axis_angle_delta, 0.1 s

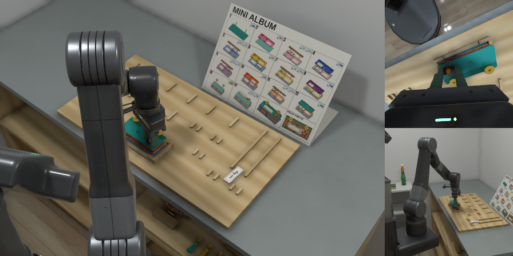R 457 101 78, 0 -1 -100, 61 79 -1, 27. Camera -380 -340 1145, 63 24 -74, 35 -94 0

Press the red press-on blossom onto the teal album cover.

position: 0.0 0.0 -0.2; rotation: 0.86 -0.45 -0.25 0.2; gripper: 1.8
